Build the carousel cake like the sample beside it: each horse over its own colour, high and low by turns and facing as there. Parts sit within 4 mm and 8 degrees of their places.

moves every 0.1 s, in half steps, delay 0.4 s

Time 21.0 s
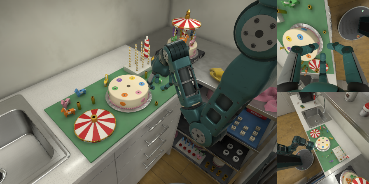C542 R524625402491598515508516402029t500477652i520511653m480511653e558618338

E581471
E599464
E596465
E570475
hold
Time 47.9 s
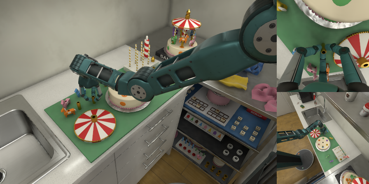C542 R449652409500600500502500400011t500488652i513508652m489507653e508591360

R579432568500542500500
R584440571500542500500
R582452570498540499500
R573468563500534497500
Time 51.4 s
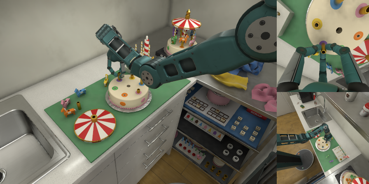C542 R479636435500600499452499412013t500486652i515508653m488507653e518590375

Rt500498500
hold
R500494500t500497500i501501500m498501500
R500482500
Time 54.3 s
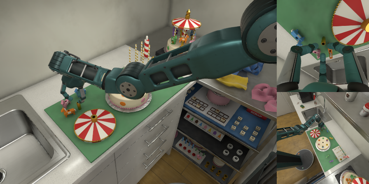C542 R434643398486599503476500403031t500477652i520512652m479512653e499584356

R500514500t500504500i496498500
Rt500504500i496498500m505497499
Rt500504500i496497500m505497499
Rt500504500i496497500m505497500
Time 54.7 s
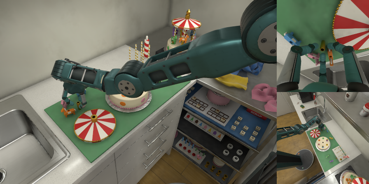C542 R434651398487599503476500403030t500477652i520512652m480512653e498582356

Rt500504500i496497500m504498500
Rt500504500i495497500m504498500
Rt500501499i497498498m503498498
Rt500504498i493496496m507496496
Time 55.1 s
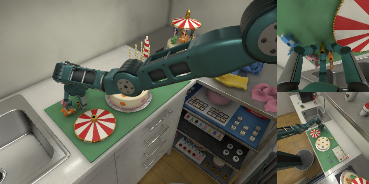C542 R434653398487599503476500403019t500482652i516509653m485509652e498582356

R500492500t500505497i493496495
R504482501
R516474502
R535470504
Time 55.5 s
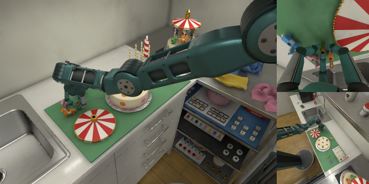C542 R434653398486599503476500403012t500485653i513508654m488507653e498582356

R559462509500500497500t500504498
R583458512
R602454516500500497500
R612452517
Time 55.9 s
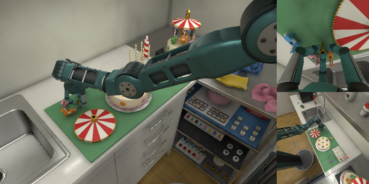C542 R435650399486599503476500403011t500486652i513507652m489506652e500585356

R616454518498500496500
R616456518
R610462518498500496500
R602468516
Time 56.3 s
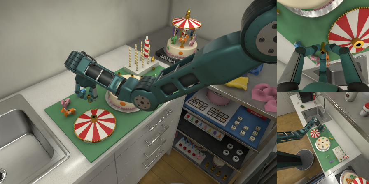C542 R450642401488599503476500403011t500485652i513507652m489506652e512597355

R584480513501500496500
R564492510
R536504506500500497500
R513512503
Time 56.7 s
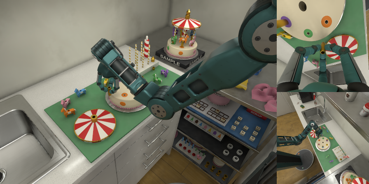C542 R471634404489599503476500403011t500485652i513507652m489506652e526606355

R502512501
R500512500
R500508500
hold
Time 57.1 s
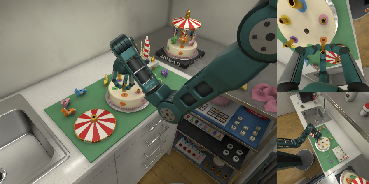C542 R488631406490599503476500403011t500485652i513507652m489506652e533609354

R500502500
hold
hold
hold
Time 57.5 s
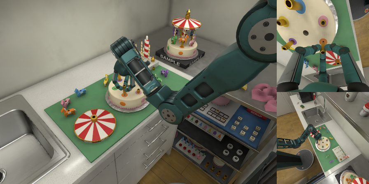C542 R488633406491600503476500403011t500485652i513507652m489506652e534610353

R500502500499500502500
R500506500499500504500
R502510501499500504500
R500512500
R500510500
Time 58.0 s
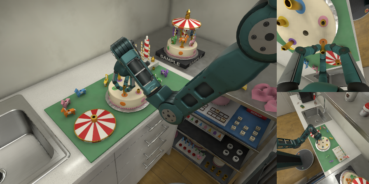C542 R488633406491600503476500403011t500485652i513507652m489506652e534610353

hold
hold
hold
R500500500
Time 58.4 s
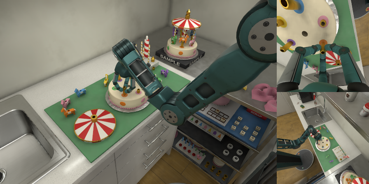C542 R488635406489599502476499403011t500485652i513507652m489506652e535610353

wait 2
Rt500502499i497498498m503498498
Rt500499500i499500500m501500500
Ri501500500m499501500
Rt500499500i501501500m498501500
Rt500498500i502501500m498501500
Rt500497500i502501500m498501500
Ri502501500m496502500
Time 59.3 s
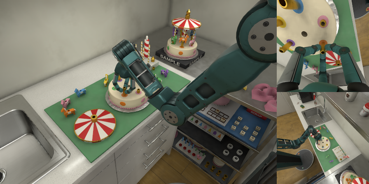C542 R488636406489599502476499403012t500485652i513508652m489506652e536611353

Ri502501500
Rt500499500
hold
R500494500t500498500i502501500m498501500
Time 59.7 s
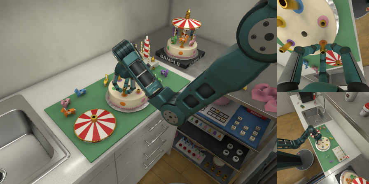C542 R488636406489599502476499403017t500482652i515509652m486508652e536611353

R500486500
R501474506t500501500i499500500m501500500
R504466514
R512464533
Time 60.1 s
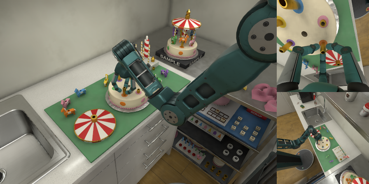C542 R488636406489599502476499403022t500480652i517510652m483510652e536611353

R521470555
R531474578500500497500
R537476598501500496500
R541478609504500495500
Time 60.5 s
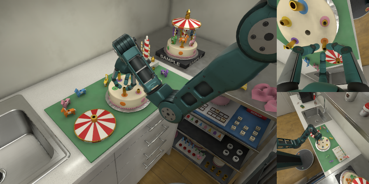C542 R488630408488599502476499403022t500481652i517510652m483510652e534609355

R542480615504500495500
R545480614504500495500
R545480614504500495500
R545482614504500495500
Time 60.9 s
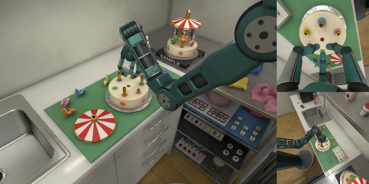C542 R494625422490599502476499403021t500481652i517510652m484509652e532605364

R544482616504500495500
R544482616505500497500
R542480615505500497500
R540482611
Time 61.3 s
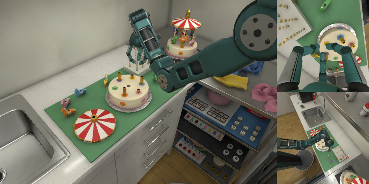C542 R504621448494600504476502403021t500481652i517510652m484509652e533597378

R536482600502500497500
R530486582
R521490560504500498500
R513494536
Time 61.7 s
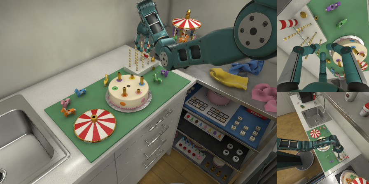C542 R513617472497600505476504403021t500481652i517510652m484509652e535585393

R505496519
R503498510
hold
hold
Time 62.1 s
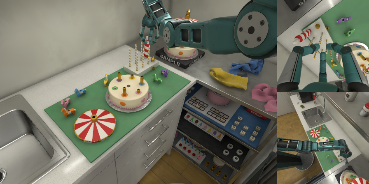C542 R519615487498600506476505403021t500481652i517510652m484509652e537568404

hold
R499506502
R499516504
R501530506
R501540506
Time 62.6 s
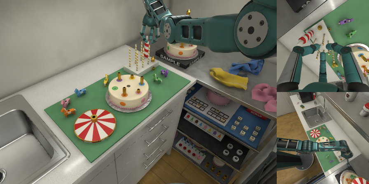C542 R519614489498600507476506403021t500481652i517510652m484509652e538565406

R500542503
R499536502t500502500i498499500m502499500
R500524500t500504500i496498500m504498500
R500514500i496498500m504498500
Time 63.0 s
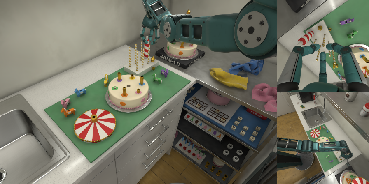C542 R519617490498600507476506403021t500481652i517510652m484509652e538564407

R500506500t500504500i496497500m504498500
Rt500504501i496497500m504498500
Rt500504501i495497500m504497500
Rt500505500i495497500m504497500
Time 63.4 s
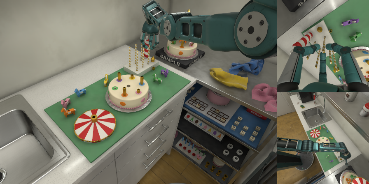C542 R519625490498600507476506403019t500482652i516509652m485509652e537563407

Rt500506500i495497500m505497500
Rt500503498i496498497m504498497
Rt500506496i492496494m508496494
hold
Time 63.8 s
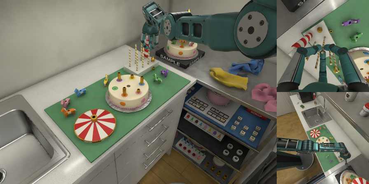C542 R519626490498600507476506403007t500488653i510506653m490506653e538563407

Ri493496496m507496496
R498502499
hold
hold
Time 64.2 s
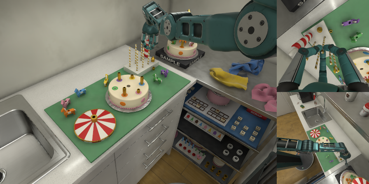C542 R519626490498600507476506403004t500489653i509505653m491505653e537563407

hold
hold
R502488501t500511494i485492491m515492491
R500476500t500520488i475486481m525486482
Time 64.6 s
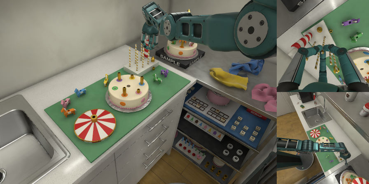C542 R519626490498600507476506403004t500490652i509505652m491505652e537563407

R500464500t500525483i469482473m531482474
R501458498t500525483i469482473m531483474
R505452497
R511456493498500499500m530483474
R524466483497500500500i469482473
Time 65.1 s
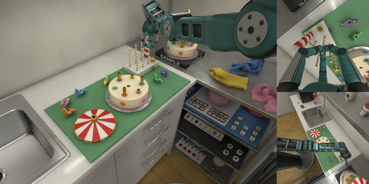C542 R519624490498600507476506403002t500491652i508505652m492505652e538563407

R536478477497500500500
R537498476496500499500
R529512479
R517518488
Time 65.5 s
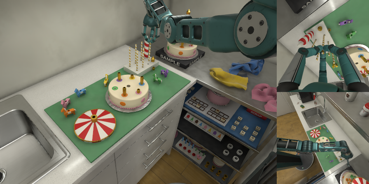C542 R521614489498600507476506403001t500491651i508505652m492504651e538565406

R505518497
R499514502
R498512499
R498506499
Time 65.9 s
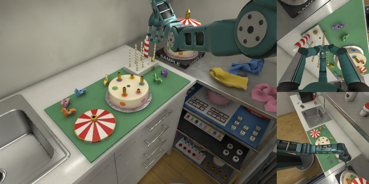C542 R528614485499600505476504403001t500491651i508505652m492504651e542572404

R500504500
hold
hold
hold
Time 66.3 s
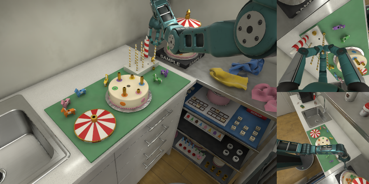C542 R528617485499600504476504403001t500491651i508505652m492504651e542574403

hold
hold
R500498500
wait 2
Rt500524484i468483472m531484473
Ri468483472m531484473
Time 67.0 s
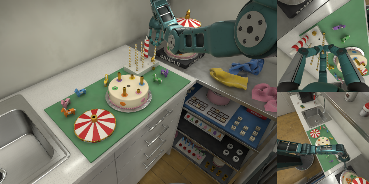C542 R528617485499600505476504403001t500491651i508505652m492504651e542574403

Ri468483472m531484474
R501504498i468483472m531484474
R501512498i468483472m531484474
R501518498i468483472m531484474
R501520498i468483472m531484474
R500518500i468483472m531484474
R500516500i468483472m531484474
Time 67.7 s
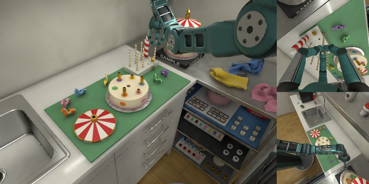C542 R528617485499600505476504403001t500491651i508505652m492504651e542574403

R500514500i468483472m531484474
R498514499i468483472m531484474
R500512500i468483472m531484474
R499508502i468483472m531484474
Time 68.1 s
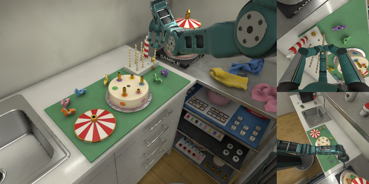C542 R528621485499600504476504403001t500491651i508505652m492504651e543575402

Ri468483472m531484474
R500502500i468483472m531484474
Ri468483472m531484474
R500504500i468483472m531484474
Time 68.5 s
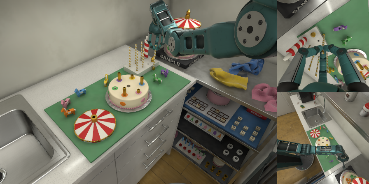C542 R528624485499600504476504403001t500491651i508505652m492504651e543576402

R500502500i468483472m531484474
Ri468483472m531484474
Ri468483472m531484474
Ri468483472m531485474
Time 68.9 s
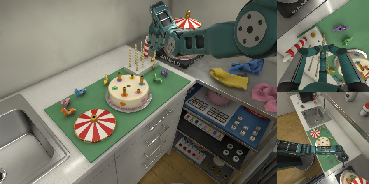C542 R528624485499600505476504403001t500491651i508505652m492504651e543576402

R500500497i468483472m531485474
R499500492i468483472m531485474
R499500482i468483472m531485474
R499498469i468483472m531485474
R499500456498500499500i468483472m531485474
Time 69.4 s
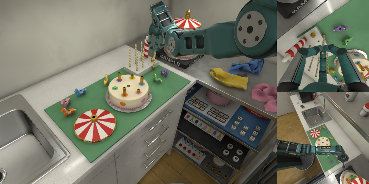C542 R528625485499600505476504403001t500491651i508505652m492504651e543576402

R499500453i468483472m531485474
R500500454i468483472m531485474
R499500466i468483472m531485474
R499500479i468483472m531485474
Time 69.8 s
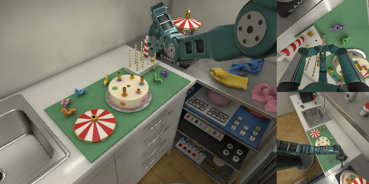C542 R528625480499600505476504403001t500491651i508505652m492504651e543580399

R499500492i468483472m531485474
Ri468483472m531485474
R500500500i468483472m532485474
Ri468483472m532485474
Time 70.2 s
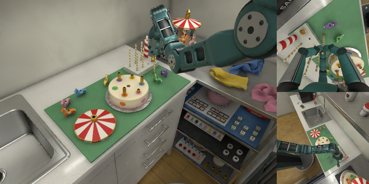C542 R528625472499600504476504403001t500491651i508505652m492504651e543588393

Ri468483472m532485474
Rt500523485i468483472m532485474
Ri468483472m532485474
R500496500i468483472m532485474
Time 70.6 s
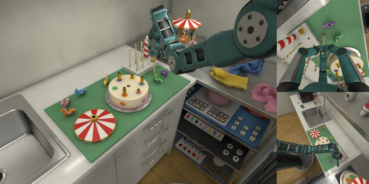C542 R528625471499600504476504403001t500491651i508505652m492504651e543589392

R500486500i468483472m532485474
R500474500i468483472m532485474
R500462500i468483472m532485474
R495454493i468483472m532485474
R481452482500498500500i468483472m532485474
R464452464500492500500i468483472m532485474
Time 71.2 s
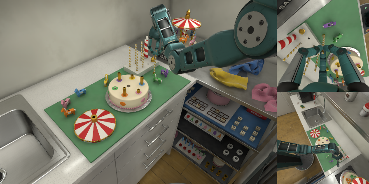C542 R528624471499600504476504403001t500491651i508505652m492504651e543589393

R445450444500486500500i467483472m532485474
R429450429499482502500i467483472m532485474
R418448420498478499500i467483472m532486474
R416450416498478499500i468483472m532486474
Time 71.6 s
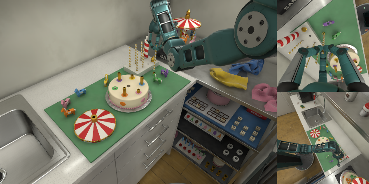C542 R526615470499600504476504403001t500491651i508505652m492504651e542587394

R419456418498478499500i468483472m532486474
R429468429499482502500i468483472m532486474
R443482443499488502500i467483472m532486474
R460496461497494500500i467483472m532486474
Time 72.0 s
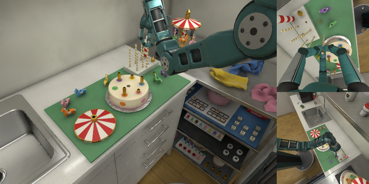C542 R513605457498600504488504401001t500491651i508505652m492504651e535588390

R479506481i467483472m532486474
R494512495i467483472m532486474
R500514500i467483472m532486474
R500510500i467483472m532486474
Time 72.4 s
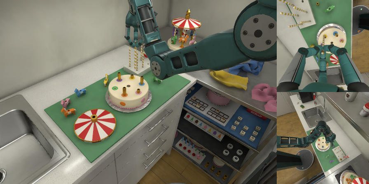C542 R498598442498600504501504400001t500491651i508505652m492504651e526588384

R500506500i467483472m532486474
Ri467483472m532486474
Ri467483472m532486474
R500500500i467483472m532486474
